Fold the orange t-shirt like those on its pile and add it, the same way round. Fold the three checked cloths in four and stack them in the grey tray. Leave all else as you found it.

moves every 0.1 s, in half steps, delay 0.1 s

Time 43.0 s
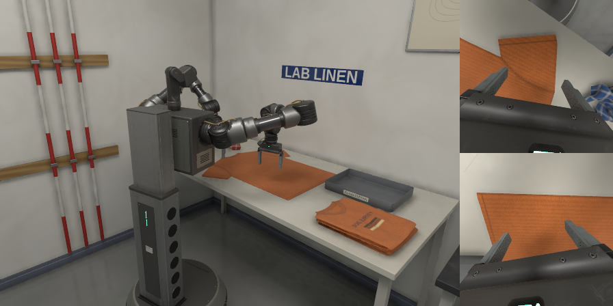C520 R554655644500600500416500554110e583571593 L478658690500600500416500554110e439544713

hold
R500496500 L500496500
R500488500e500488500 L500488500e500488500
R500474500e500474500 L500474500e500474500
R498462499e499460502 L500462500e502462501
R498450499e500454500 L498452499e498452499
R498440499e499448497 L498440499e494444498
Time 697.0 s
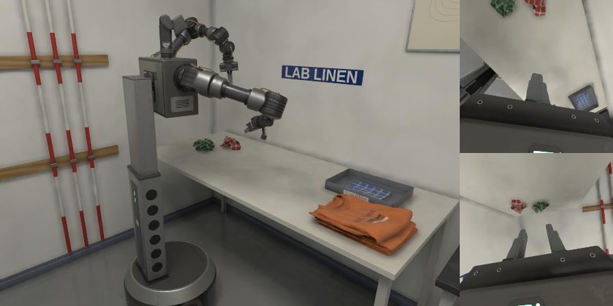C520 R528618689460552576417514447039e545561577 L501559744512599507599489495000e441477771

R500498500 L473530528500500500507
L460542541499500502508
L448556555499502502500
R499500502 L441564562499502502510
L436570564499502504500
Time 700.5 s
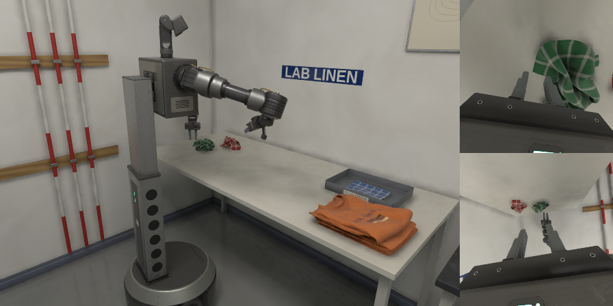C520 R528617689460552576417514447039e546561577 L430672826500600500599500486032e392556813

hold
hold
L500504500
L500512500501500498500
L500524500499502496500
L501534503
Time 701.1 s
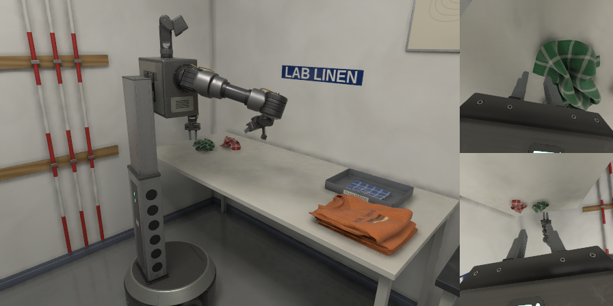C520 R528617689460552576417514447039e546561577 L430674826501600500599499486032e392556813

L501540503498502493500
L503540503498502493500
L499534502
L500526500
L500520500
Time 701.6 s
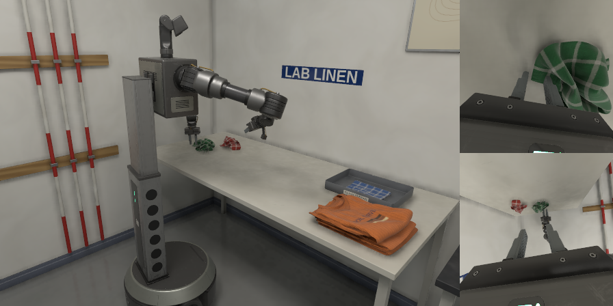C520 R528617689460552576417514447039e546561577 L431683827505600499599495484032e394563811

L501514498
L500508500
hold
L500504500
hold
hold
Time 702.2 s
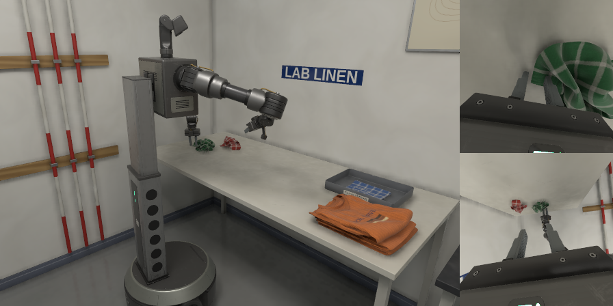C520 R528617689460552576417514447039e546561577 L431685827505600499599495484032e395565811

L500504500501500498496
L502504501501500498492
L504504499499500497500
L511504500499500496494
L509504499499500496500
L509504499499500496496
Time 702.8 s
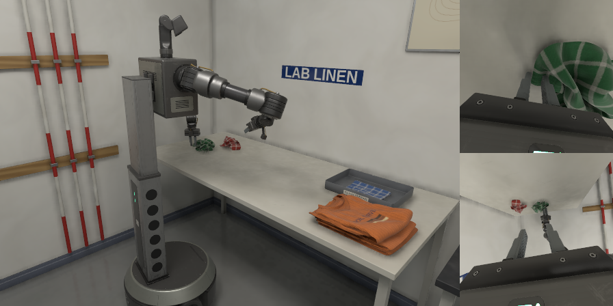C520 R527617689460552576417514447039e546561577 L431685827505600499599495484021e394565811

hold
L509504499499500496496
hold
L510504497499500496492
L511504498499500497492
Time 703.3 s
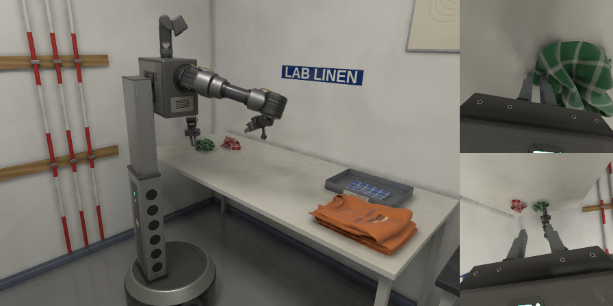C520 R527617689460552576417514447039e546561577 L432685827507600499598493484015e394565811

L507504498498500499495
hold
hold
L500502500
L500500500
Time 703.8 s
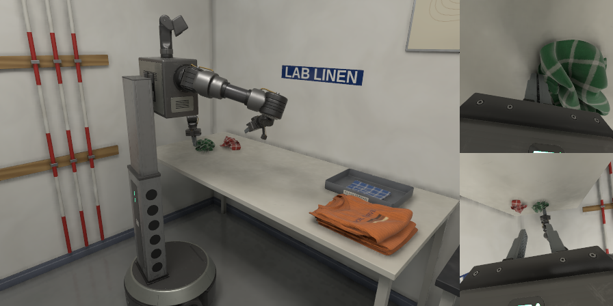C520 R528617689460552576417514447039e546561577 L434685826509600498598491484002e394565811

hold
L500498500
L498492499
L498490499
L500492500
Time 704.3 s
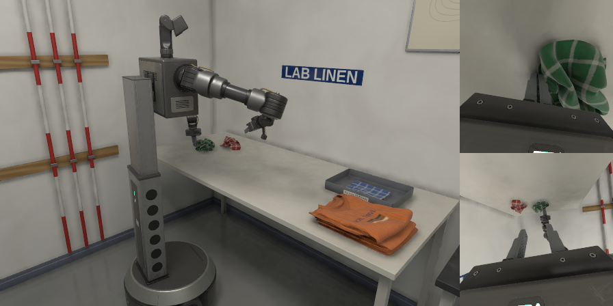C520 R528617689460552576417514447039e546561577 L433684826508600498598491484002e394564811

hold
L502498501
hold
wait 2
L498496499502500501500
L499490497501500503500
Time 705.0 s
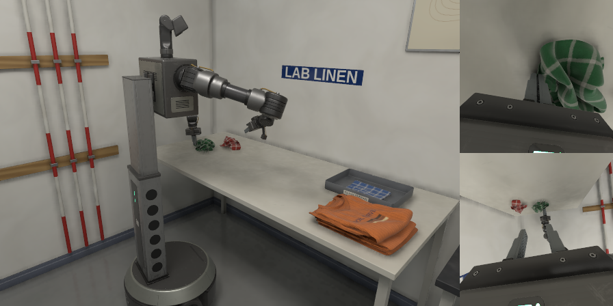C520 R528617689460552576417514447039e546561577 L434683826509600498598491484002e394564811

L498478495502500505500
L498466493502498507500
L497454490503498510500
L498444487504498512500
L500438483504498512500
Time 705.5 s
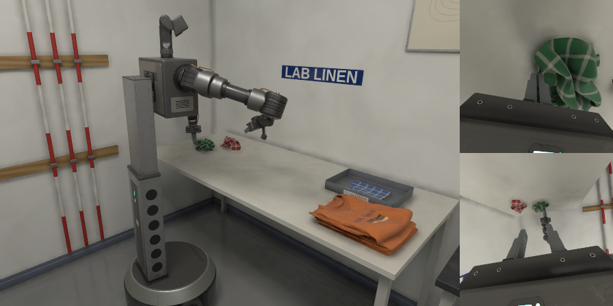C520 R528617689460552576417514447039e546561577 L433676825504600500599496485002e392558812

L502434482503498510500
L504428478
L505422474e481454506
L509414469501500498500e473450505
L512408466501498496500e475452504
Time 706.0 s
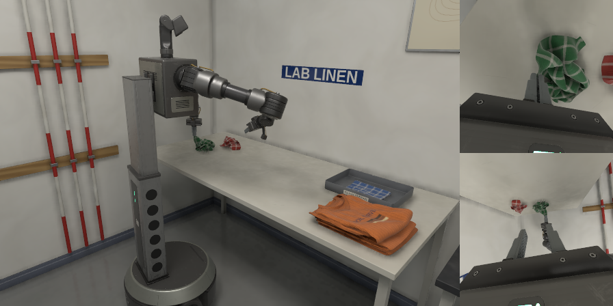C520 R528617689460552576417514447039e546561577 L434661821499600503599502486002e389550814

L514404461e471454502
L517402459501498498500e480456501
L520398456499500497500e487458502
L523398455499500497500e492458499
L524400453499500497500e503456499
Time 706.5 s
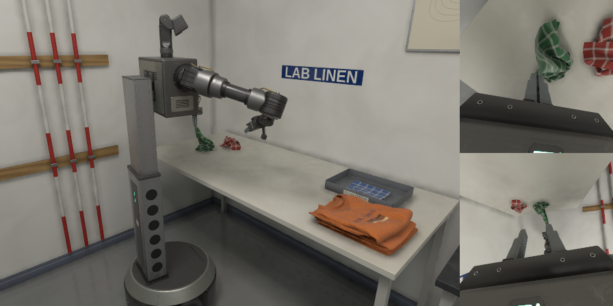C520 R528617689460552576417514447039e545560577 L438636811502600504599498487002e383537814

L526404452501498498500
L531406452501498498500e524446498
L534412453501500498500e529438498
L536418454499500497500e534428493
L538424454499498497500e539432491
